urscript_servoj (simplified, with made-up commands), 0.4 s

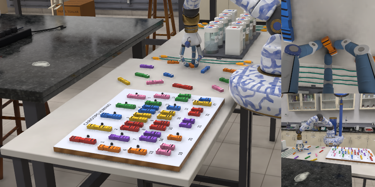R joints 13 58 -37 85 40 52 -39, 487 -325 865, -1 -1 -100, 92 -40 0, 28, tips 0 -22 146, 19 11 146, -19 11 146. Torso joints 579. Base. Camera -128 1631 1506, 38 -85 -35, -92 -39 -5
servoj([0.2352, 1.0056, -0.6498, 1.4770, 0.6988, 0.8989, -0.6884])
rq_move(204)
set_thumb([0.000, -0.022, 0.146])
set_index([0.019, 0.011, 0.146])
set_middle([-0.019, 0.011, 0.146])
set_torso([0.579])
set_base([0.000, 0.000, 0.0000])

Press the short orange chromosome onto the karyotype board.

servoj([0.2352, 1.0061, -0.6497, 1.4777, 0.6989, 0.8978, -0.6886])
rq_move(245)
set_thumb([0.000, -0.018, 0.146])
set_index([0.014, 0.007, 0.145])
set_middle([-0.014, 0.008, 0.145])
set_base([0.000, 0.000, -0.0001])
